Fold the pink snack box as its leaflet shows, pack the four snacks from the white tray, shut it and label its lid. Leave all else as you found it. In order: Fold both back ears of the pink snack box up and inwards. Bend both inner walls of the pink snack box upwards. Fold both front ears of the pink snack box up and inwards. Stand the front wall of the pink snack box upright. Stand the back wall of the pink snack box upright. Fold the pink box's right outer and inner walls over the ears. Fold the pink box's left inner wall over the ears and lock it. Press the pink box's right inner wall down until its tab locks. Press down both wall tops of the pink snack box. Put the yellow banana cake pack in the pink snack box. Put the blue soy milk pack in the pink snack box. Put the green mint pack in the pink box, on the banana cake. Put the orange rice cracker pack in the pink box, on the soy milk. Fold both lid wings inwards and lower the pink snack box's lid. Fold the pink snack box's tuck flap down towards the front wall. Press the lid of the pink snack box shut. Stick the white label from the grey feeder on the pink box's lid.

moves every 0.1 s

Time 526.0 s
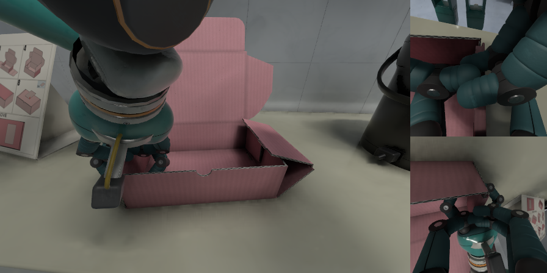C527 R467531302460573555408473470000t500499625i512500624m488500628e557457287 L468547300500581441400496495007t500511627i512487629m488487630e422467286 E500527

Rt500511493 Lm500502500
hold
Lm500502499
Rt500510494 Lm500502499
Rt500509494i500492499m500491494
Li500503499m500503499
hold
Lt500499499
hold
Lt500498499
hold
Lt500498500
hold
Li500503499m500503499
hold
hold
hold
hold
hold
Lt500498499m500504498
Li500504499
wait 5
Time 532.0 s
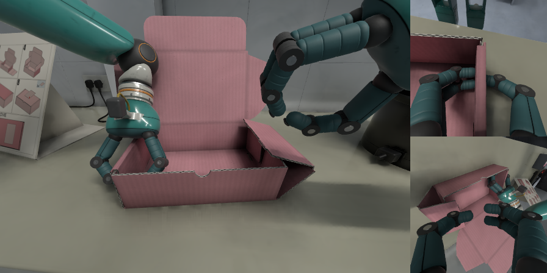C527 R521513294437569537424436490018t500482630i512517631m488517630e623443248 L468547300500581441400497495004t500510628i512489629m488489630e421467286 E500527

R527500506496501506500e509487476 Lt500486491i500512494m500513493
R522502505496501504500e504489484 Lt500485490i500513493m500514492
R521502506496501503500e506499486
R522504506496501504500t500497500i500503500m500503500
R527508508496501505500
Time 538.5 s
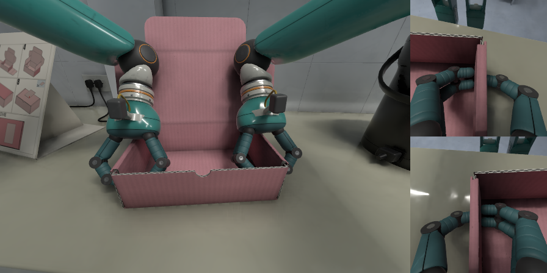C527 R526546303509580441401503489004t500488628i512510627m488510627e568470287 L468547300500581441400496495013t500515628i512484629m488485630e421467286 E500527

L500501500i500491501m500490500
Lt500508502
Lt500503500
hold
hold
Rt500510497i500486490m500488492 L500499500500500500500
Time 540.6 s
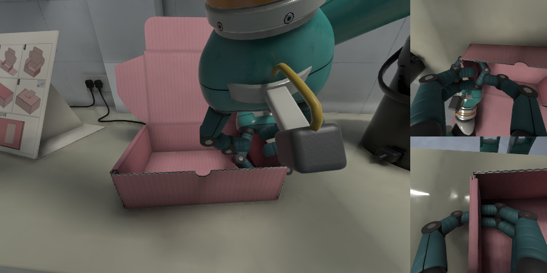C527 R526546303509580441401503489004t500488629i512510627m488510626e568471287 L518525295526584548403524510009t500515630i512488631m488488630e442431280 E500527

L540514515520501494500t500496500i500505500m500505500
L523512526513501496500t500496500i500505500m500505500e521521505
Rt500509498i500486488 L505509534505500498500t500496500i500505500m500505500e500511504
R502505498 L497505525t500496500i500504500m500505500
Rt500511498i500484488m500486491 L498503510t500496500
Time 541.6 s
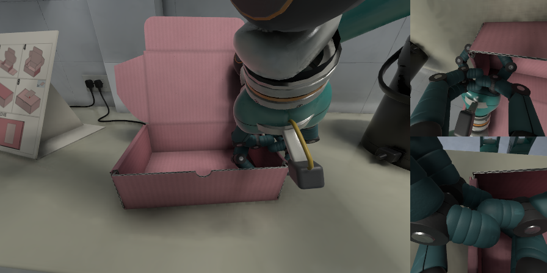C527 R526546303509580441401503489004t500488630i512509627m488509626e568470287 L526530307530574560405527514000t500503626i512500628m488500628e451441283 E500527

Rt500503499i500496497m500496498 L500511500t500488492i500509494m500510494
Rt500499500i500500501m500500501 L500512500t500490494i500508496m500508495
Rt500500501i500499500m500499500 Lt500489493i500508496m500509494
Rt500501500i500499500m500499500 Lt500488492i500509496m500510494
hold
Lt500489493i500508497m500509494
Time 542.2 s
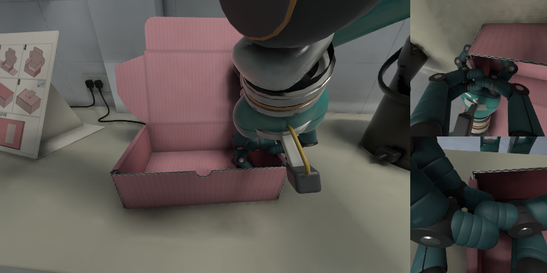C527 R526547303510580441401503488006t500486630i512510627m488510627e567471287 L526531308531574560405528514000t500502626i512500626m488500628e451442284 E500527

L499509499t500490494m500509495
Lt500491494
Rt500502499
Li500507498m500508495
Rt500503499m500499499 L499510499
Ri500499499 L500511499
L500513499i500508497
Rt500503499 L500514499t500490493m500509494
L499515499
L499515499t500489492i500509497m500510493
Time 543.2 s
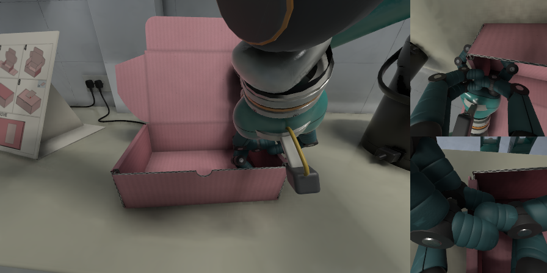C527 R526547303510580441401504488006t500487630i512510627m488510627e568471287 L527532308531574560405528515000t500502625i512500625m488500628e451443284 E500527

Rt500503499
hold
Ri500498499m500498499
hold
Rt500497499i500504500m500503500 L497509495
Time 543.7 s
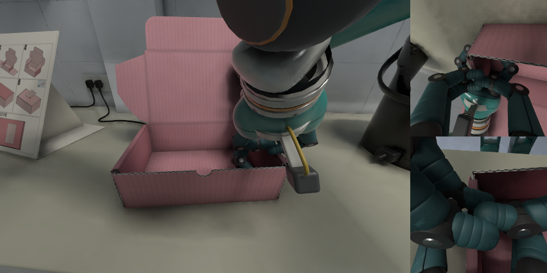C527 R526547303510580441401504488006t500487630i512510627m488510626e567471287 L527532308531574560405528514000t500501625i512500624m488500628e450443284 E500527

Rt500489499i500513502m500513502 L491493484
Rt500486498i500516503m500516503 L486480476500499503500t500491495i500508498m500508495e497476492
Rt500489499i500511503m500512503 L484478482499495506500t500495497i500505498m500505497
Rt500496501i500505502m500505502 L483490486496492511500t500495497i500504498m500504498
Rt500500501 L482498489495491513500t500499499i500500499m500500499
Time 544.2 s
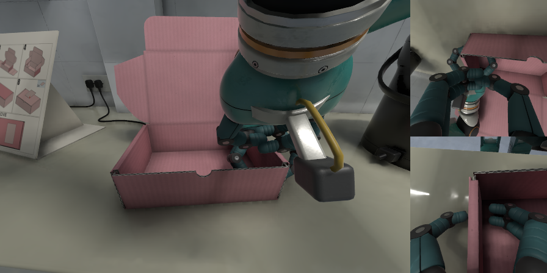C527 R526547303510580441401504488033t500474629i512524630m488524630e568471287 L518525298517579559402517505000t500502627i512499628m488499629e451433280 E500527

Ri500500501 L482498490494491512500t500505501i500494501m500494501
L481498490494491512500t500510503i500490502m500490502
R500500500500500500500 L479498492493493511500t500508503i500492502m500492502
R500493500503501502500m500500501e507488499 L474499498491496506500t500508502i500492501m500492501
R498486501506502503500 L468499503489498501500t500505501i500494501m500494501
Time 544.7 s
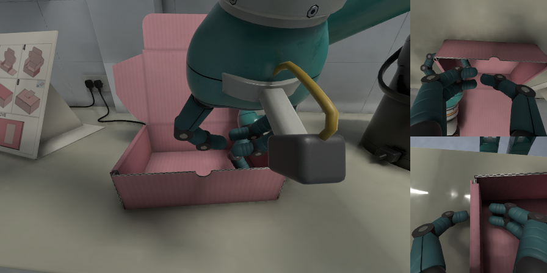C527 R526545303508582444401502489032t500475629i512524631m488524630e569469287 L505524295497588548400501493006t500512629i512489630m488489630e450428278 E500527

R498482502507502504500 L465499505488500499500t500504500m500495500e456496500
R497482501508502504500 L465501506488500499500t500504500i500495500m500495500
R498479501512501502500 L468502509488500500500i500497500m500497500
R498477502514500501500 L471504511488500500500t500504500i500496500m500496500
R497476502515500501500 L471505512488500499500
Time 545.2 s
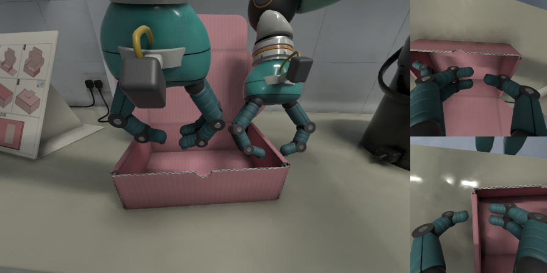C527 R525533304503593463400500491032t500475629i512524631m488524631e579455284 L487524299498596527400500493017t500518629i512483631m488483631e427428277 E500527

R495479502516500502500m500499500e513472491 L472506512488500499500
R490488505517500502500t500504499i500496499m500496499e506477493 L477508514488500499500
R487497508517500501500t500505500i500495500m500495500e500485496 L483510515487500499500
R486501510517500501500i500495500m500495500e497488498 L485510516486500500500
R487501509515500501500i500496500 L487508515488500500500
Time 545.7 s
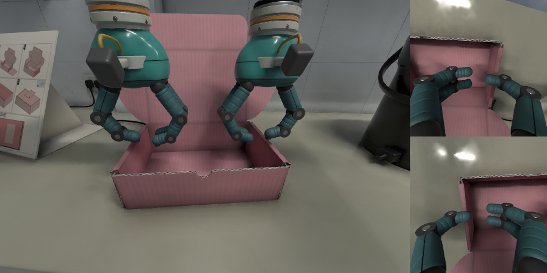C527 R518529308501600495400500491023t500479629i512520630m488520631e581444280 L476528306500600503400500492020t500519629i512482631m488482631e414436278 E500527

R492500504509500501500t500499500i500499500m500499500 L493505508493500499500
R498500501t500504497i500495498m500495498
Rt500502500i500499500m500499500
Rt500503499i500497499m500496499
Rt500500502i500501501m500501501
Rt500499501
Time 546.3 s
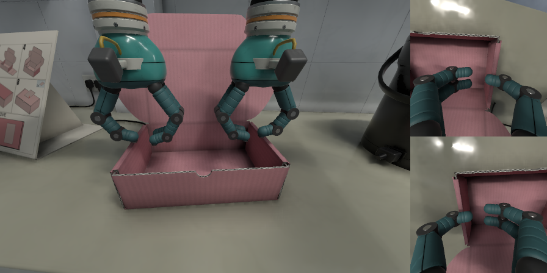C527 R517529309500600500400500491017t500482629i512516630m488516630e581442280 L475529307501600500400501492020t500519629i512482631m488482631e413439278 E500527

R501505499 L501505499
R503510498 L502510497
R503512498 L501512498
R502508499 L501509499
R500506499 L500507500
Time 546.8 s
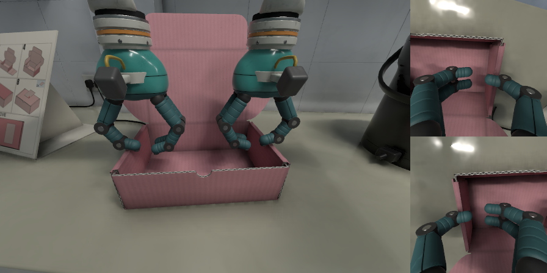C527 R518532309500600500400500491019t500481629i512517630m488517631e582444281 L476533307501600500400501492020t500519629i512482631m488482631e414441279 E500527

R500507500 L500508500
R500508500 L500509500
hold
Rt500499503 Lt500502504
Rt500498504
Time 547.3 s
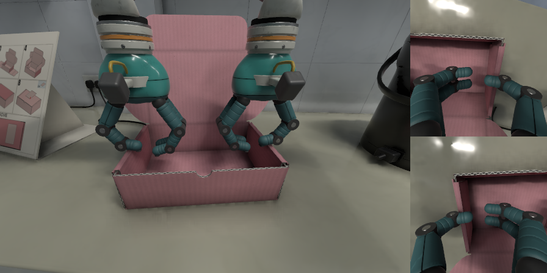C527 R518533309501600500400501491018t500482627i512517630m488517631e581445281 L476534307500600500400500492019t500518626i512482631m488482631e415442280 E500527

hold
R500507500t500498505 L500508500t500503505
R500509500t500497505 L500510500t500503506
R500511500 L500511500
R500512500t500497506 L499513500t500503506e501503501
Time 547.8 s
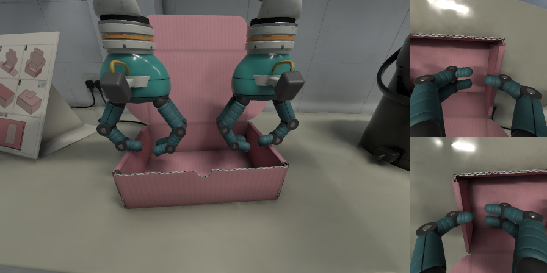C527 R518533309501600501400501491018t500482627i512517630m488517631e581445282 L476533307499600500400499492019t500518628i512482631m488482631e415442280 E500527

R500513500t500496506 L499513500t500503506e500504501
hold
Rt500496507
Lt500504507
R500512500t500493507i500502500m500502500 L499512500t500506507i500498500m500498500
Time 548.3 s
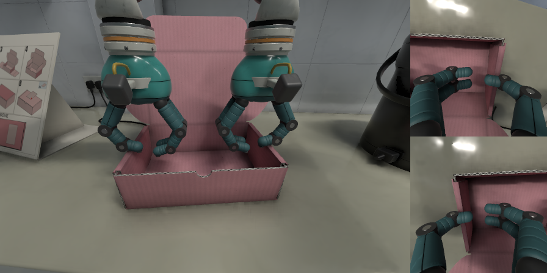C527 R518534309502600501400502491018t500482628i512517630m488517631e580445282 L476534308498600500400499492019t500518628i512482631m488482631e416441281 E500527

R501496499500500503500t500483507i500511500m500511500 L498497499501500497500t500517508i500490500m500490500
R504475499502500505500t500486507i500506500m500506500e517483490 L496475499503500496500t500515507i500495500m500495500
R516460499504500506500t500482505i500508500m500508500e530475480 L485460497505500495500t500519505i500492500m500492500
R527457497505499506500t500488502i500513506m500513506 L474457493505500495500t500513501i500487506m500487506
R523474496t500491505i500513510m500513510 L477474493503500497500t500508504i500487510m500487510
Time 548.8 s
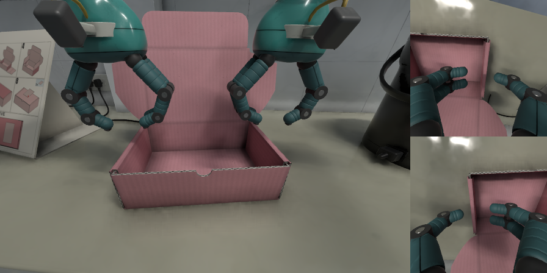C527 R525519308495600506401496490047t500464635i512528632m488528632e592436274 L470519305504600507400505493048t500537636i512472632m488472632e405432272 E500527

R510493499500500501500t500495506 L490493497t500505506i500490509
Ri500507507m500507507 L498502502t500501505i500493506m500493506
Rt500500502m500504503 Li500496503m500496503
Rt500500501 Lt500500501
Rt500501500
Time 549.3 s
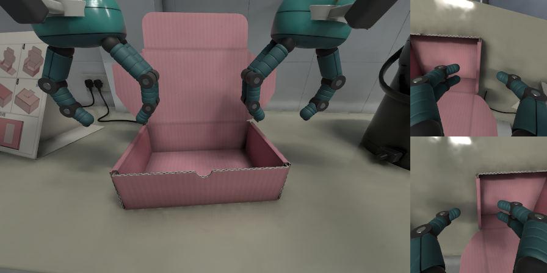C527 R527517308494600506401495490064t500459641i512540642m488540642e595435271 L467517305505600507400506493065t500541642i512459642m488459642e401432269 E500527

Lt500500499
R500503500t500500499 L500503500t500500499
Rt500499500 Lt500501500
L500502499
hold
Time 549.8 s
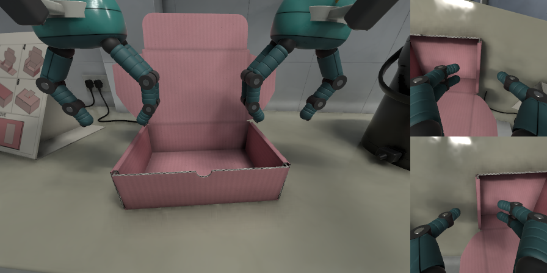C527 R527517308494600506401495490065t500458641i512541643m488541642e595435272 L467517305505600507400506493066t500542641i512459642m488459642e402432269 E500527

hold
hold
Lt500506503i500494503m500494503
Lt500518505i500482505m500483505
Lt500527504i500473504m500473504
Lt500523502i500474502m500474502
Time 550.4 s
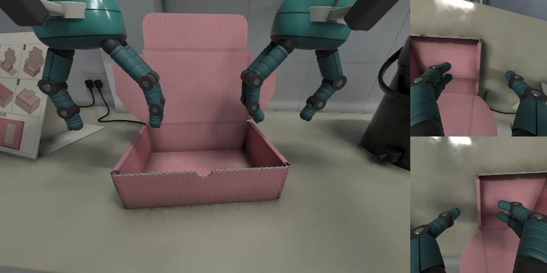C527 R527517308494600506401495490065t500458642i512541643m488541642e595436272 L467517305505600507400506493099t500559646i512443647m488443647e402432269 E500527

hold
Lt500507499i500493499m500493499
Lt500504499
hold
Rt500499500i500501500
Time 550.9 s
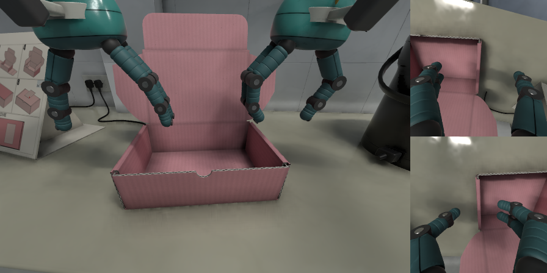C527 R527517308494600506401495490065t500458642i512541643m488541642e595436272 L467517305505600507400506493126t500575646i512426647m488426647e402432270 E500527

Rt500493503i500507503m500507503
Rt500482506i500516505m500518506
R500501500t500473504i500525504m500527504
Rt500477502i500523502m500525501
Ri500514500m500517499
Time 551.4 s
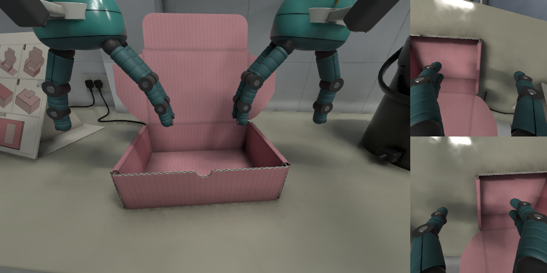C527 R527517308494600506401495490121t500430647i512568648m488569647e595436272 L467517305505600507400505493126t500575645i512426646m488426646e402432270 E500527

Rt500493499i500509499m500508499
Rt500496499
hold
R500495498501500500500t500504499i500495500m500495500 L499500498t500495500i500505500m500505500
R500479492504501500500i500495500 L494498492501501501500
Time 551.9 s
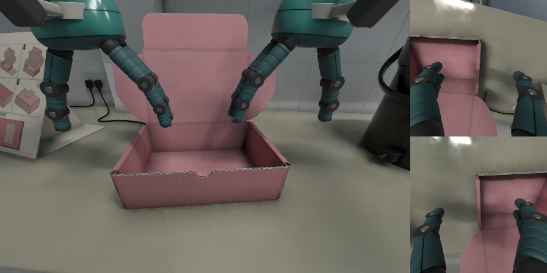C527 R527515307494600508401495491125t500428646i512570647m488571647e595435271 L467517304505600507400505493126t500572646i512429647m488429647e401432269 E500527

R500464486506502499500t500510500i500490500m500490500 L488496486503502501500t500490500i500510500m500510500
R500458483507503499500t500505502i500497501m500496501e506473481 L486496483503502501500t500493501i500503501m500503501e487492486
R500458483507503499500t500498500i500500499m500499500e505474480 L486498483502502501500t500501500i500501500m500501500
R500459484507503499500t500504500i500494500m500494500e505477480 L486497485503502502500t500496500i500506500m500506500
R500459484506502499500t500508499i500490499m500490499e505479480 L486497485503502502500t500492499i500510499m500510499
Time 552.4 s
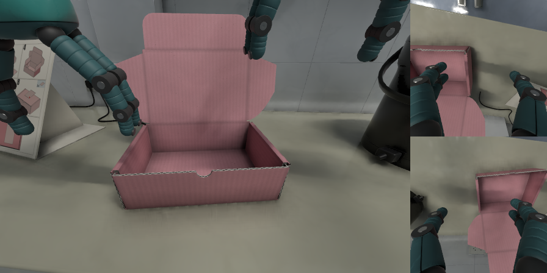C527 R527493298497597522400498495111t500435646i512563647m488563647e599422261 L459515295502599513400503497111t500565646i512437647m488437647e394428262 E500527

R500458484506502499500t500510499i500489499m500490499e504480480 L487496484502502502500t500490499i500510499m500510499
R500459484507503499500t500509499i500489499m500490499e502482481 L486496484502502502500t500491499i500511499m500511499
R500458484507503499500t500507500i500488500m500488500e502482480 L486496485502502501500t500494500i500512500m500512500
R500464486506502499500t500506500i500494500m500494500e501485483 L488497487502502501500t500495500i500513500m500513500
R500481492503501499500t500506500i500494500m500494500e500492491 L494499492t500494500i500506500m500506500
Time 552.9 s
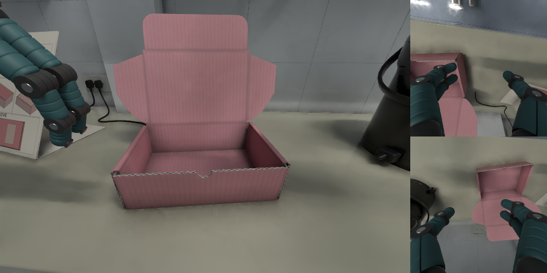C527 R528472290499594534400500499083t500447646i512548646m488548646e601412250 L452513288501599517400501501081t500553645i512455646m488455646e387427254 E500527

R500495498t500507500m500496500 L499500498t500492500i500505500m500505500
Rt500501500i500495500m500495500 Lt500491500i500503500m500503500
Rt500498500i500499501m500499501 Lt500500501
Rt500503499m500499500 Lt500492500i500511500m500511500
Rt500503500i500498500m500497500 Lt500498500i500501500m500501500
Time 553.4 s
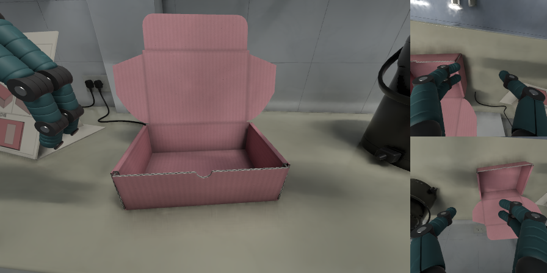C527 R528471290500594534400500499076t500451645i512545647m488544647e600412250 L452514287501599517400500501066t500545646i512462646m488462646e387427254 E500527

R500499501t500515499i500488499m500488499 L499499500t500497499
R500499502t500502500i500499500m500499500 L499498501t500499500
R500499502i500503500m500503500 Lt500499500
hold
Rt500498500
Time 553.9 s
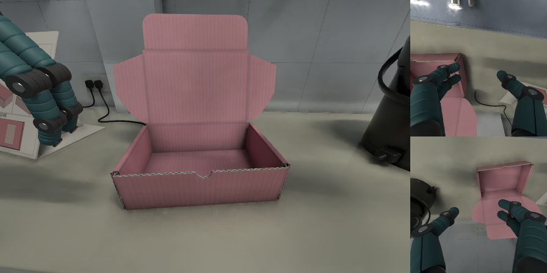C527 R528471291500594534400500499072t500455645i512544647m488543646e600412250 L452513288501599517400500501066t500542646i512459646m488459646e386427253 E500527

hold
hold
B500498500
B500496500
B500494499
B500491499
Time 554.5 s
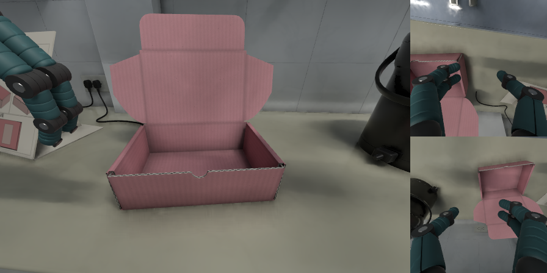C527 R528471291500594534400500499072t500455645i512544646m488544646e600412250 L452513288501599517400500501066t500542646i512459646m488459646e386427253 E500527

B500489499
B499487499
B499485499
B499482499
B500480499
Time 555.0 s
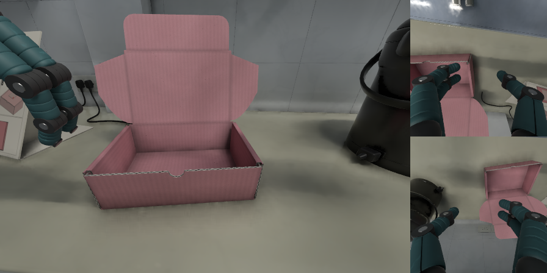C527 R528471291500594534400500499072t500455645i512544646m488544646e599412250 L452513288501599517400500501066t500542646i512459646m488459646e385427254 E500527

B500479499
B499477498
B499475498
B499473498
B499471498
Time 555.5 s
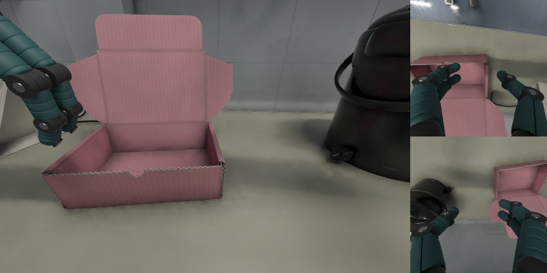C527 R528471291500594534400500499072t500455645i512544646m488544646e600412250 L452513288501599517400500501066t500542646i512459646m488459646e387427254 E500527

B499470498
B499468498
B499467497
B499466497
B499465498
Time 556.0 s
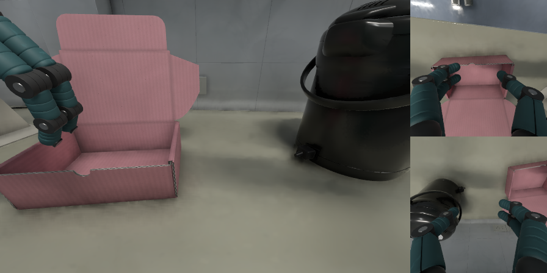C527 R528471291500594534400500499072t500455645i512544646m488544646e598412250 L452513288501599517400500501066t500542646i512459646m488459646e384427253 E500527

B499464498
B499462497
B499461497
B499461497
B498461497
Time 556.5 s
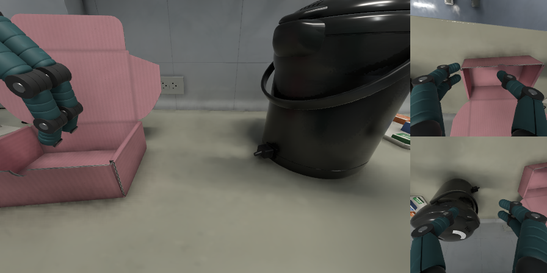C527 R528471291500594534400500499072t500455645i512544646m488544646e598412250 L452513288500599517400500501066t500542646i512459646m488459646e384427253 E500527

B498461497
B499461497
B499460497
B499460498
B499460498
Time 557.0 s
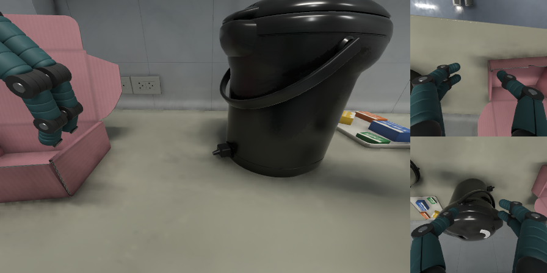C527 R528471291500594534400500499072t500455645i512544646m488544646e598412250 L452513288501599517400500501066t500542646i512459646m488459646e384427253 E500527

B499461497
L500500500 B498462497
B498462497
B499462497
B499463497
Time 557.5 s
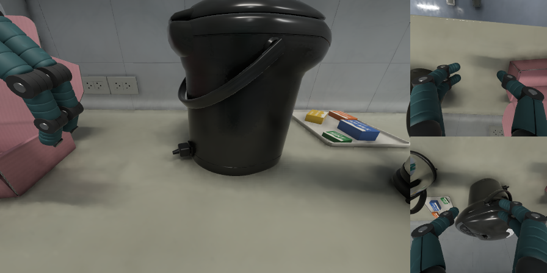C527 R528471291500594534400500499072t500455645i512544646m488544646e598412250 L452513288501599517400500501066t500542646i512459646m488459646e384427254 E500527

B499465498
B499466498
B499467498
B499468497
B499469498
